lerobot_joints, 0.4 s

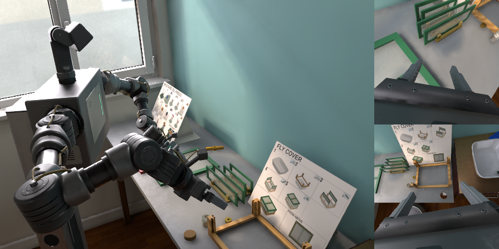R joints 89 80 -76 116 -60 4 -86, 524 -414 383, 55 38 -74, 57 -82 0, 110. L joints 47 62 -108 124 19 -44 -117, 424 264 88, 64 -30 -71, -43 -90 -1, 70. Torso joints 854. Base. Camera 498 -1289 1002, -2 91 -41, 100 -1 -7
{"right_j1.pos": 89.0, "right_j2.pos": 80.3, "right_j3.pos": -75.8, "right_j4.pos": 116.1, "right_j5.pos": -60.0, "right_j6.pos": 4.0, "right_j7.pos": -85.7, "right_grip.pos": 100, "left_j1.pos": 46.6, "left_j2.pos": 61.9, "left_j3.pos": -108.0, "left_j4.pos": 124.3, "left_j5.pos": 18.7, "left_j6.pos": -43.7, "left_j7.pos": -117.1, "left_grip.pos": 64, "t1.pos": 853.6, "forward.pos": 0.0, "left.pos": 0.0, "turn_left.pos": 0.0}

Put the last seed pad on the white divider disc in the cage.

{"right_j1.pos": 88.9, "right_j2.pos": 80.3, "right_j3.pos": -75.8, "right_j4.pos": 116.1, "right_j5.pos": -59.9, "right_j6.pos": 4.0, "right_j7.pos": -85.8, "right_grip.pos": 100, "left_j1.pos": 50.3, "left_j2.pos": 49.7, "left_j3.pos": -108.1, "left_j4.pos": 122.7, "left_j5.pos": 10.5, "left_j6.pos": -47.3, "left_j7.pos": -115.7, "left_grip.pos": 64, "t1.pos": 853.8, "forward.pos": 0.0, "left.pos": 0.0, "turn_left.pos": 0.0}
